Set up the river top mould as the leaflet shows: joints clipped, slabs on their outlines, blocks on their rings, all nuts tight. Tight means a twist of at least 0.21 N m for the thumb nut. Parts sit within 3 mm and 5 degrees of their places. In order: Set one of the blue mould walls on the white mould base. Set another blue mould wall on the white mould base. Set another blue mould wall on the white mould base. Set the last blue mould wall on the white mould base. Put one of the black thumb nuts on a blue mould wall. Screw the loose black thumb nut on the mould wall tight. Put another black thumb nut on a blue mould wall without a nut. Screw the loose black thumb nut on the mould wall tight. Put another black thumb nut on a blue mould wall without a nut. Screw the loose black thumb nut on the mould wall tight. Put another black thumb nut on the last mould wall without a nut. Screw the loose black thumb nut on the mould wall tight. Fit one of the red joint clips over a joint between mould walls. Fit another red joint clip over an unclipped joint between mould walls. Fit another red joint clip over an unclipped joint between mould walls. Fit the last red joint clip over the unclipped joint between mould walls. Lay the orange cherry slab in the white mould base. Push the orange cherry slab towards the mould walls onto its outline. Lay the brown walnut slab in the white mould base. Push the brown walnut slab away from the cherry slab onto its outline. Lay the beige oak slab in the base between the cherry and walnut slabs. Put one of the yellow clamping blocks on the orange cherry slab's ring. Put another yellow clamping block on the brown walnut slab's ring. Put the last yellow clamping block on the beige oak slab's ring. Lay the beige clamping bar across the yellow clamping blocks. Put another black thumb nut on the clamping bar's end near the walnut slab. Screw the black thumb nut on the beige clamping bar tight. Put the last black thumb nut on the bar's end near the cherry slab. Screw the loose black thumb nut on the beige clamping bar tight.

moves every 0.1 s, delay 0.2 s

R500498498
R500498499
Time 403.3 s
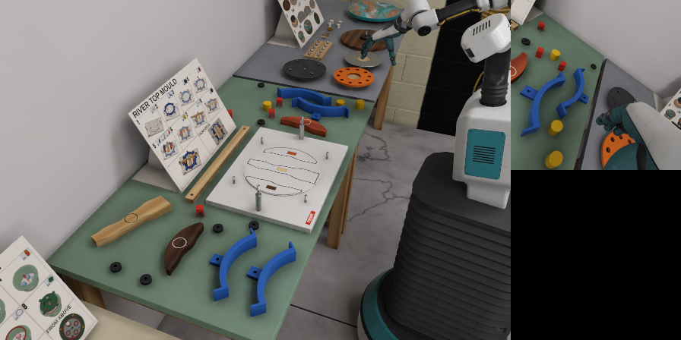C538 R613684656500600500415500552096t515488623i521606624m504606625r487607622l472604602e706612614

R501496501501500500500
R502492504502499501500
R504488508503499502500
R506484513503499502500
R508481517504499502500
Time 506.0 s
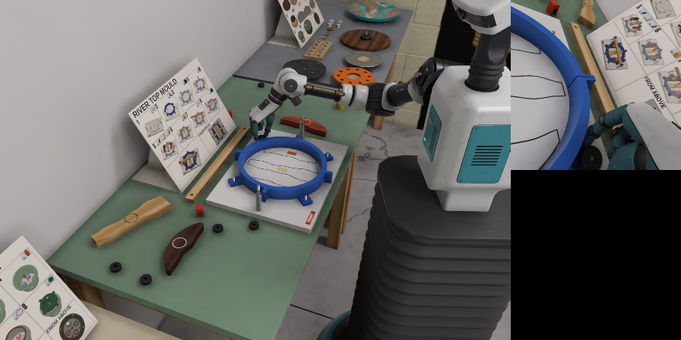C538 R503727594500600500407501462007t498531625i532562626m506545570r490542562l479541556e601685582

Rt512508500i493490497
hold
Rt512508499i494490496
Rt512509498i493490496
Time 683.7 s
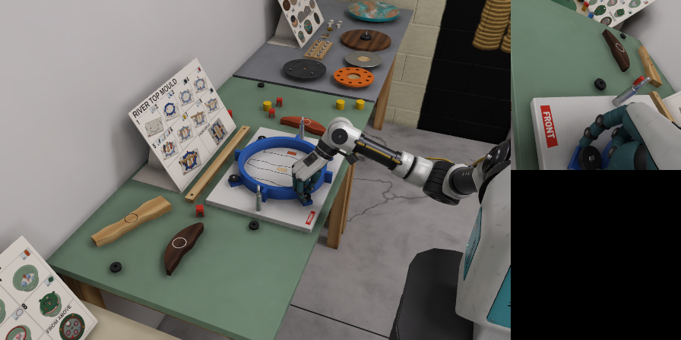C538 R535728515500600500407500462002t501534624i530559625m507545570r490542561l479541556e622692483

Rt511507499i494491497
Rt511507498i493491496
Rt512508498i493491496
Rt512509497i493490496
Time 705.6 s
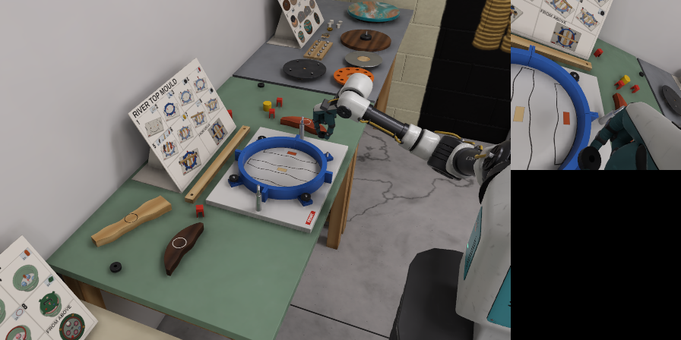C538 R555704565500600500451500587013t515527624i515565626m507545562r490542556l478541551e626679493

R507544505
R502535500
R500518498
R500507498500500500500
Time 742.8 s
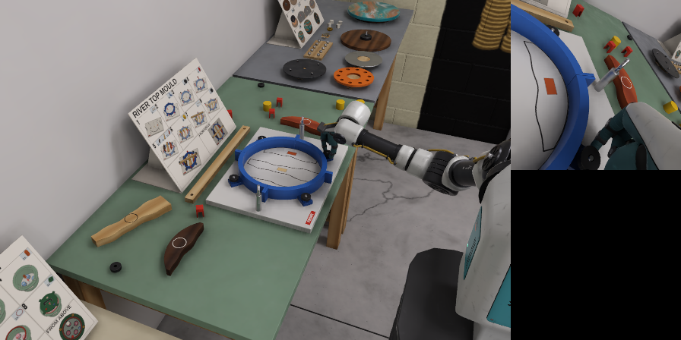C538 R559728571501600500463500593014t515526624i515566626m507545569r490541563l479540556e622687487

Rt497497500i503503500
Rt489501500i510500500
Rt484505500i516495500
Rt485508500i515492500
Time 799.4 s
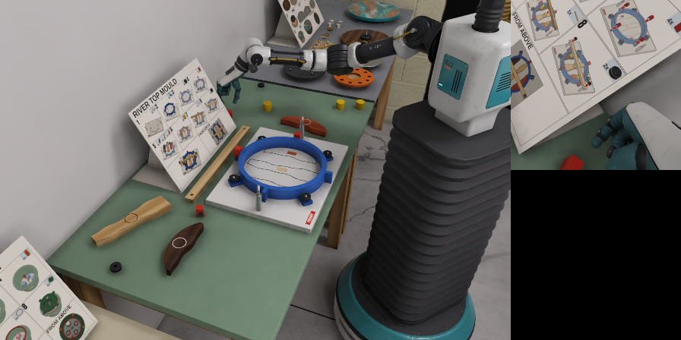C538 R471723646500600500401500485018t515524624i515570625m507544574r490540566l479539559e575677638

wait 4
R502497500
hold
hold
hold
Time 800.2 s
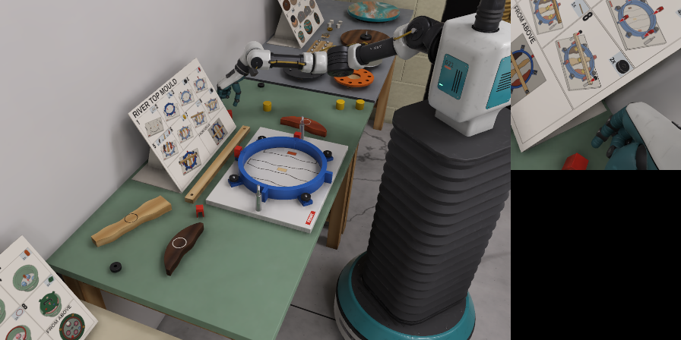C538 R471723646500600500401500485018t515524624i515570625m507544574r490540566l479539559e575677638

hold
R502500499
R502502499
R502504499
R501504499
R501504499
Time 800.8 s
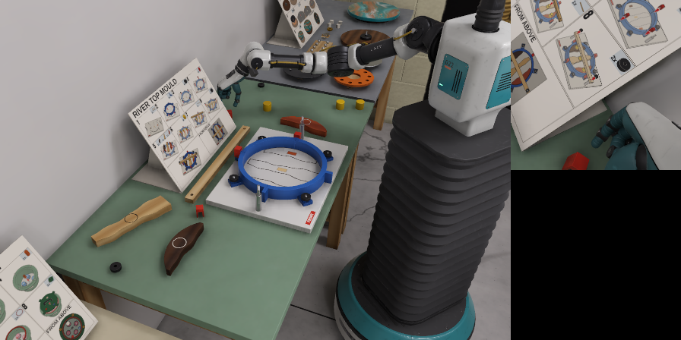C538 R472724646500600500401500485018t515524624i515570625m507544574r490540566l479539559e575678638

R502504499
R502503499
R502503499
R501503499
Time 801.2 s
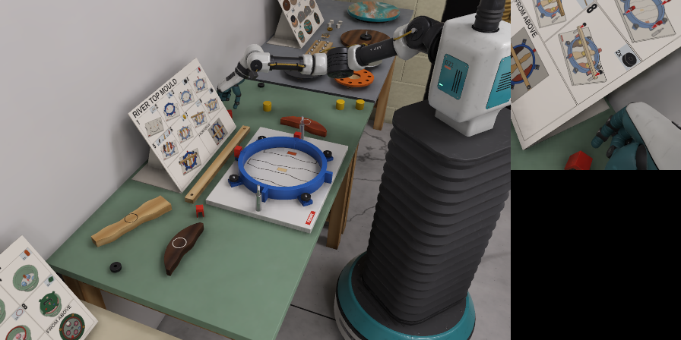C538 R472727646500600500401500485018t515524624i515570625m507544574r490540566l479539559e575678637

R501504499
R502504499
R502503499
R502503500
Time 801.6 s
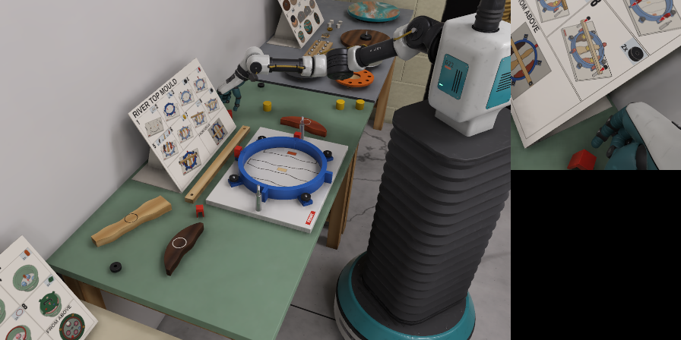C538 R471729646500600500401500485018t515524624i515570625m507544574r490540566l479539559e575679636

R502503500
R502501499
hold
hold
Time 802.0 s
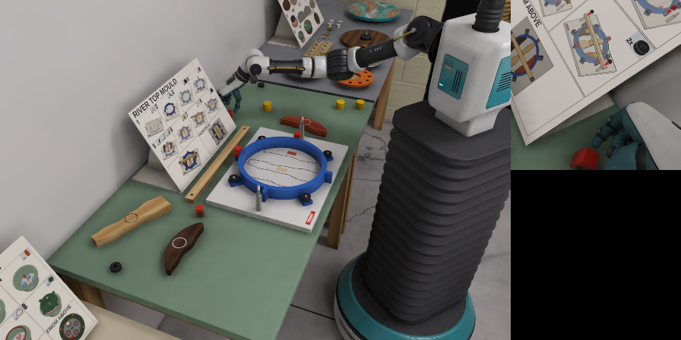C538 R472731646500600500401500485018t515524624i515570625m507544574r490540566l479539559e574680635

hold
Rt500504500i500495500
hold
Rt500504500i500495500
Rt500504500i500495500
Ri500495500
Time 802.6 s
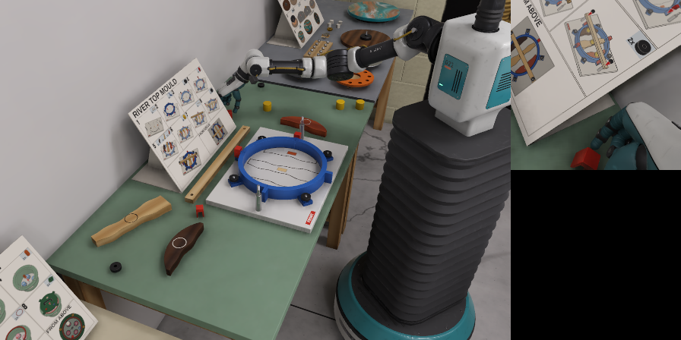C538 R471731646500600500401500485013t515527624i515566625m507544574r490540566l479539559e574680635

Rt499504500i500495500
Rt499504500
Rt500506499i501493498r500500499
Rt502513496i503486495m500500497r500500497l500500498
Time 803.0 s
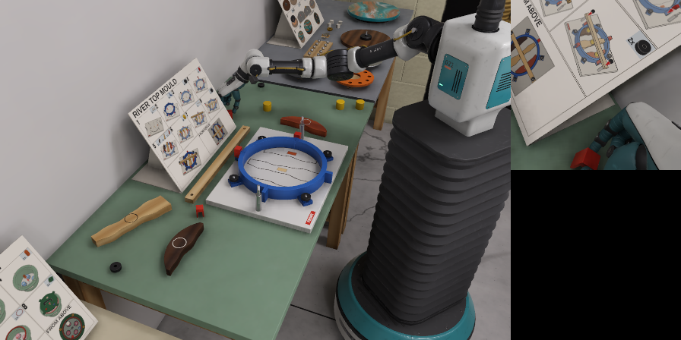C538 R471731646500600500401500485008t515530624i515562626m507544574r490540566l479539559e574680635

Rt503519493i504480492
R501492499m500500497r500500497l501500497
R501480499t502520493i502480492m500500497r500500497
R502465500m500500497l501501498
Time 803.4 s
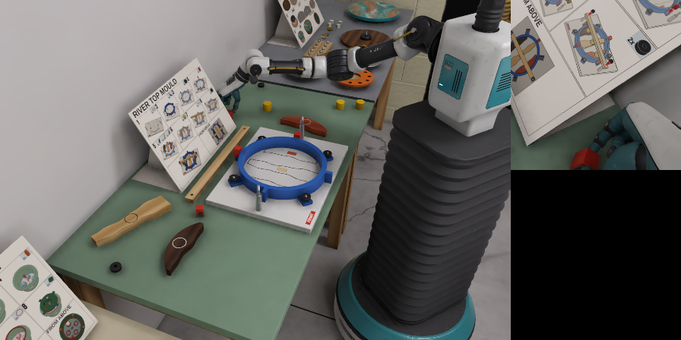C538 R471731646500600500401500485006t515531624i517560625m507544571r490540564l479539558e574679635

R502452500m500500497r500500497l500500498
R502446500
R502444499i503481493m500500497r500501497l500500498
R502451499
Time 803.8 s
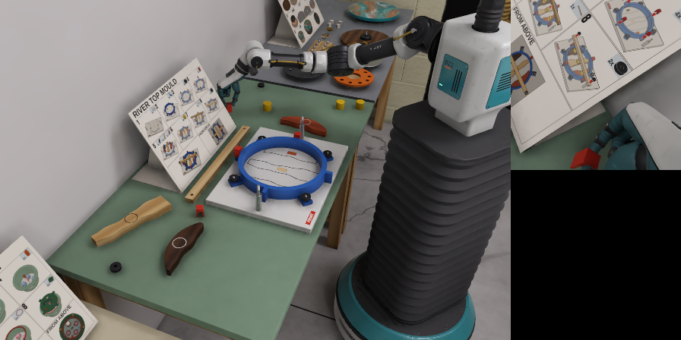C538 R471717646500600500401500485006t515531624i515560625m507544568r490540560l479540555e575674641

R501460499m500500497r500501498l500501498
R501474500
R501487499m500501498r500501498l500501498
hold
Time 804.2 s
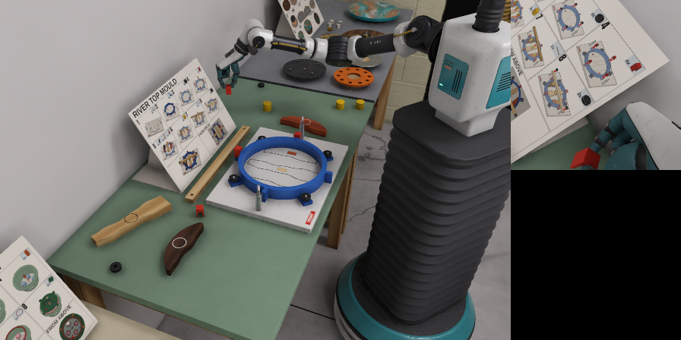C538 R471699646500600500401500485006t515531624i515560625m507544564r490541558l478540552e574668643

R502498499
Rr500502499l500501500
hold
B502504498
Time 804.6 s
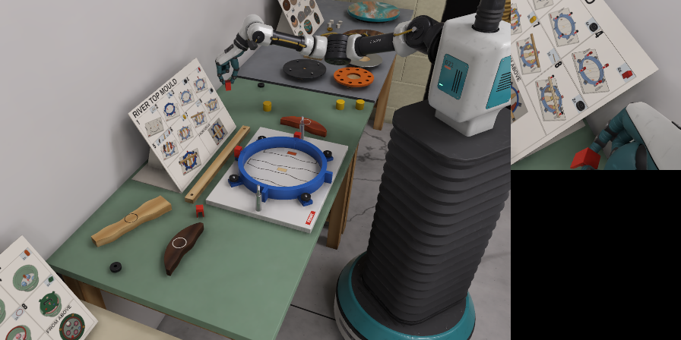C538 R471698646500600500401500485006t515531624i515560625m507545563r490542556l478541551e574668643

B506512495
B512521491
B517530488
B520537485
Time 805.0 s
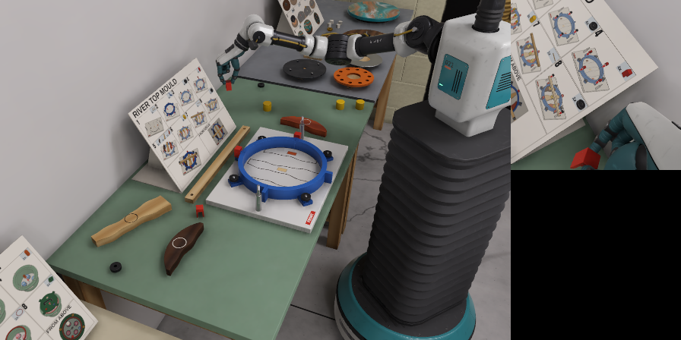C538 R473699644500600500401500486006t515531624i515560625m507545563r490543556l478542551e575668640

B524544482
B528550479
B531554477
B533558476
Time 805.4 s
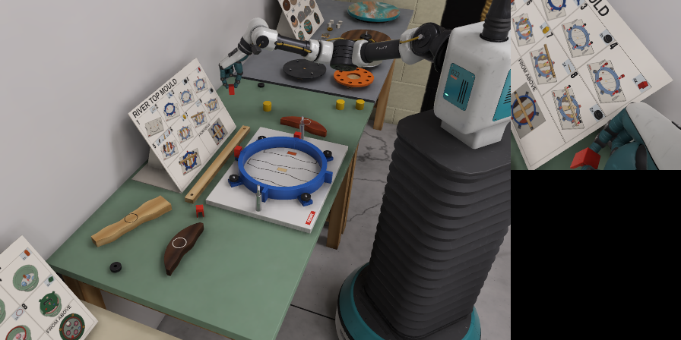C538 R476698634500600500400500490006t515531624i515560625m507545563r490543556l478542551e578668623

B534561475
B535563474
B535561474
B534560475
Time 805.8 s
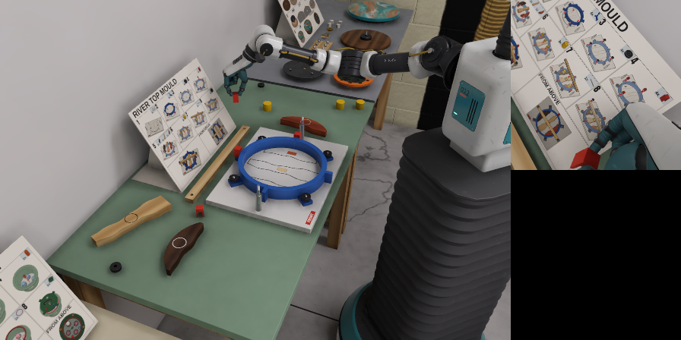C538 R481698618500600500400500498006t515531624i515560625m507545563r490543556l478542551e582668599

B533558476
B530554478
B527549479
B524543482
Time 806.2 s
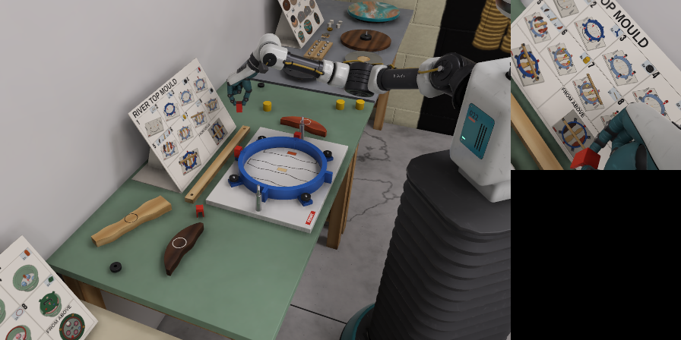C538 R484698601500600500400500505006t515531624i515560625m507545563r490543556l478542551e583668576

B520535485
B515528488
B511520492
B506511496
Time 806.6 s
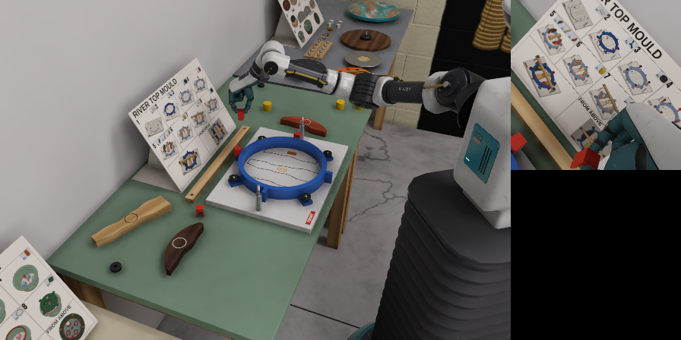C538 R485698589500600500401500510006t515531624i515560625m507545563r490543556l478542551e584668561

hold
hold
hold
hold
